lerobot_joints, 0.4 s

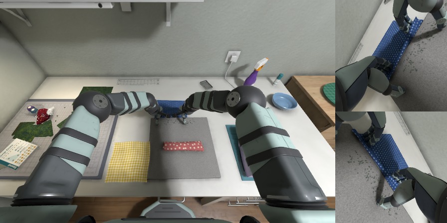R joints 100 0 26 67 21 -6 -19, 604 -88 139, -20 -4 -98, 96 18 -20, 60, tips 12 3 104, 18 75 105, 3 76 105, -11 76 103. L joints 95 2 42 63 33 -2 -29, 598 52 140, -20 3 -98, -96 19 21, 60, tips 12 -3 104, 18 -75 106, 3 -75 105, -11 -76 102. Torso joints 810. Base. Head 0 52. Camera 131 0 816, 61 0 -79, 0 -100 0
{"right_j1.pos": 99.6, "right_j2.pos": -0.2, "right_j3.pos": 26.1, "right_j4.pos": 66.7, "right_j5.pos": 21.1, "right_j6.pos": -6.1, "right_j7.pos": -19.3, "right_grip.pos": 75, "right_thumb_x.pos": 12.2, "right_thumb_y.pos": 2.7, "right_thumb_z.pos": 104.3, "right_index_x.pos": 17.6, "right_index_y.pos": 75.5, "right_index_z.pos": 105.1, "right_middle_x.pos": 3.0, "right_middle_y.pos": 75.7, "right_middle_z.pos": 104.9, "right_ring_x.pos": -10.6, "right_ring_y.pos": 75.7, "right_ring_z.pos": 102.5, "left_j1.pos": 94.5, "left_j2.pos": 1.8, "left_j3.pos": 42.0, "left_j4.pos": 63.0, "left_j5.pos": 33.4, "left_j6.pos": -2.2, "left_j7.pos": -29.1, "left_grip.pos": 74, "left_thumb_x.pos": 12.2, "left_thumb_y.pos": -2.8, "left_thumb_z.pos": 104.4, "left_index_x.pos": 17.8, "left_index_y.pos": -75.3, "left_index_z.pos": 105.5, "left_middle_x.pos": 3.1, "left_middle_y.pos": -75.3, "left_middle_z.pos": 105.2, "left_ring_x.pos": -11.0, "left_ring_y.pos": -76.0, "left_ring_z.pos": 102.2, "t1.pos": 810.3, "forward.pos": 0.0, "left.pos": 0.0, "turn_left.pos": 0.0, "pan.pos": 0.1, "tilt.pos": 52.0}

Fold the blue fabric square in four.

{"right_j1.pos": 98.9, "right_j2.pos": -0.6, "right_j3.pos": 26.0, "right_j4.pos": 64.5, "right_j5.pos": 21.2, "right_j6.pos": -9.4, "right_j7.pos": -20.0, "right_grip.pos": 60, "right_thumb_x.pos": 13.2, "right_thumb_y.pos": 13.1, "right_thumb_z.pos": 104.3, "right_index_x.pos": 17.6, "right_index_y.pos": 69.1, "right_index_z.pos": 105.1, "right_middle_x.pos": 3.0, "right_middle_y.pos": 72.5, "right_middle_z.pos": 104.9, "right_ring_x.pos": -10.6, "right_ring_y.pos": 69.7, "right_ring_z.pos": 102.5, "left_j1.pos": 94.0, "left_j2.pos": 0.8, "left_j3.pos": 41.9, "left_j4.pos": 60.3, "left_j5.pos": 34.2, "left_j6.pos": -5.7, "left_j7.pos": -29.6, "left_grip.pos": 63, "left_thumb_x.pos": 13.2, "left_thumb_y.pos": -12.1, "left_thumb_z.pos": 104.4, "left_index_x.pos": 17.8, "left_index_y.pos": -71.2, "left_index_z.pos": 105.5, "left_middle_x.pos": 3.1, "left_middle_y.pos": -72.0, "left_middle_z.pos": 105.2, "left_ring_x.pos": -10.8, "left_ring_y.pos": -69.8, "left_ring_z.pos": 102.2, "t1.pos": 810.2, "forward.pos": 0.0, "left.pos": -0.1, "turn_left.pos": 0.0, "pan.pos": 0.0, "tilt.pos": 52.0}
